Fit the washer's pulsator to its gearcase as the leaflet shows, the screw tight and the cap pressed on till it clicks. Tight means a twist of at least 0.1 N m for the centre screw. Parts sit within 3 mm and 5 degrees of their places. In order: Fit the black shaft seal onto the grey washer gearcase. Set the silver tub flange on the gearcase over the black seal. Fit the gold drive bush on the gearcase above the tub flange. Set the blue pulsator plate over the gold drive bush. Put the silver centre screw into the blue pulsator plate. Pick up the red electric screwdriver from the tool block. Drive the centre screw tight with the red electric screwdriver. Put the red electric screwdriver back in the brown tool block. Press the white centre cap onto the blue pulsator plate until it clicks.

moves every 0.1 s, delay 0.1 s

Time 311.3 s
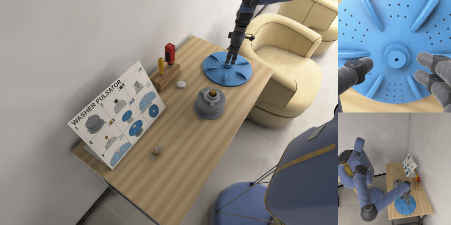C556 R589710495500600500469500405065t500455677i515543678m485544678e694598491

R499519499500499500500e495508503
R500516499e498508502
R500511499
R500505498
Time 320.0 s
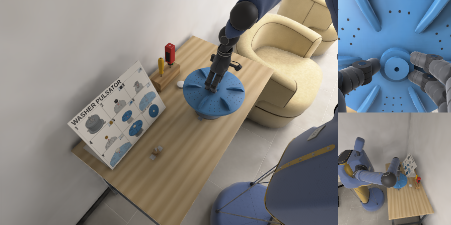C556 R553687422499600500442499419042t500468676i515532677m485532678e638565480

R500503498
R500502498
R501502498
R501503498
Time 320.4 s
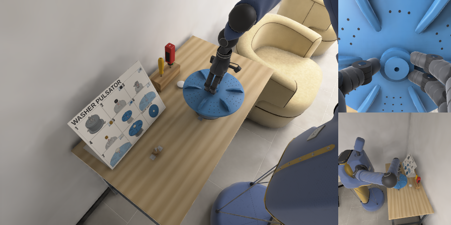C556 R553689422499600500442499419042t500468676i515532677m485532678e637567481

R500503499
R499503499
R500503498
R500502498
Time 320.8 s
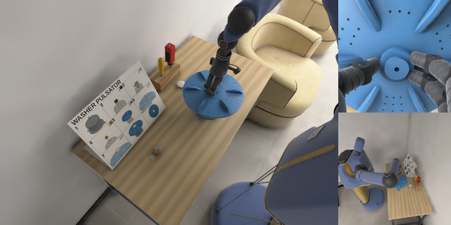C556 R553692422499600500442499419042t500468676i515532677m485532678e636568482

R500498499
hold
R500498498
hold
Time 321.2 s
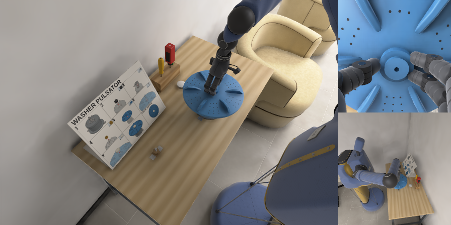C556 R553692422499600500442499419042t500467676i515532677m485532678e636569482

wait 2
Rt500528490i500478493m500477492
R501499499t500514496i500489497m500489497
Rt500499500i500500501m500500501
Rt500498500i500501500m500501500
Rt500497500i500502500m500502500
Rt500497500i500503500m500503500
